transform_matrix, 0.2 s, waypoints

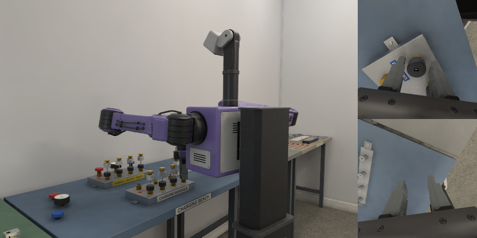R 377 -344 181, 0 0 -100, -73 -68 0, 38. L 283 49 66, 0 -1 -100, -87 49 0, 44. Base. Camera -653 812 405, 79 -62 -6, -62 -79 0
right matrix: 0.680 -0.733 -0.003 0.377 -0.733 -0.680 0.001 -0.344 -0.003 0.001 -1.000 0.181; gripper: 0.038
left matrix: -0.493 -0.870 -0.003 0.283 -0.870 0.493 -0.005 0.049 0.006 0.000 -1.000 0.066; gripper: 0.044
base: 0.000 0.000 0.000

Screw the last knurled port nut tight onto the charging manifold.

right matrix: 0.680 -0.733 -0.003 0.377 -0.733 -0.680 0.001 -0.344 -0.003 0.002 -1.000 0.181
left matrix: -0.226 -0.974 -0.001 0.283 -0.974 0.226 -0.006 0.048 0.006 0.000 -1.000 0.066
